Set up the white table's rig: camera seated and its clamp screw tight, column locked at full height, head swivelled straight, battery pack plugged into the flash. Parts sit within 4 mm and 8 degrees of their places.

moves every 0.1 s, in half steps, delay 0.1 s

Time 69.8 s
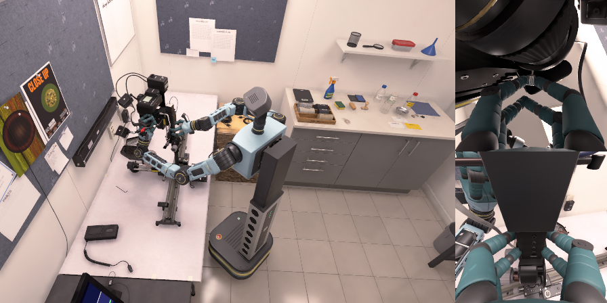C543 R439758568412543520523500597033t518476630i519524630m481524630r481476630e538739613 L408729557529415545416455469006t518511628i519488631m481490630r481496623e461780498

L500496500477500539500t500476487i500539470m500536472r500481485
L501496498478500535500t500473484i500542465m500539467r500477481
L502496499482500528500t500470481i500545459m500542462r500474476
hold
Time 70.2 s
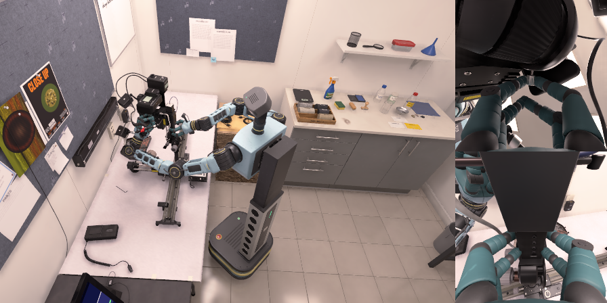C543 R439758568412543520523500597033t518476630i519524630m481524630r481476630e538739613 L408729557545429555428435476007t518511629i519488631m481490630r481496623e455769498

Lt500474484i500542465m500539467r500477481
Lt500477487i500539470m500536473r500481485
Lt500481491i500533478m500530480r500487491
Lt500487495i500526485m500522487r500494497
Lt500491497i500519491m500516492r500496499
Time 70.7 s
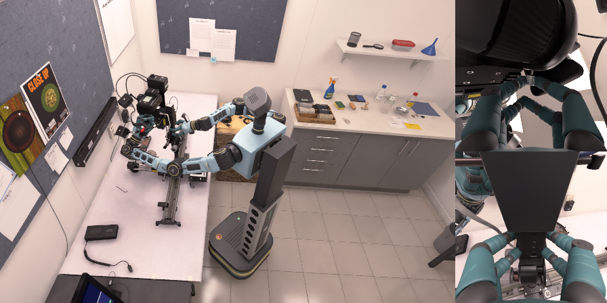C543 R439758568412543520523500597033t518476630i519524630m481524630r481476630e538739613 L408729557547432556430433477007t518511629i519488631m481490630r481497623e454768498

Lt500496499i500507498m500506498r500498500
L502500501502500499500t500500499i500499500m500499500r500501500
L500502500506500491500t500502500i500499500m500498500
L501506498512500480500
L502508499516500471500t500501500r500501500
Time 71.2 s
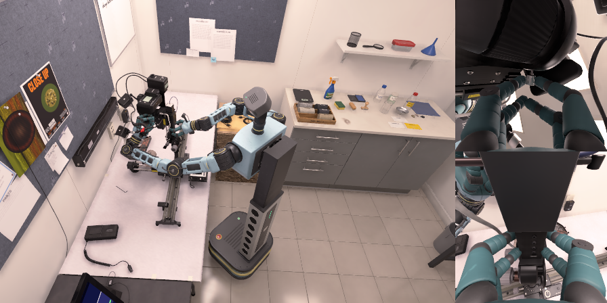C543 R439758568412543520523500597033t518476630i519524630m481524630r481476630e538739613 L408729557545430555428435476012t518513629i519485632m481486631r481498623e455770499

L504506499520500464500i500501499m500501499
L506504500523500461500
L508504500524500457500t500498499
L508504500525500455500
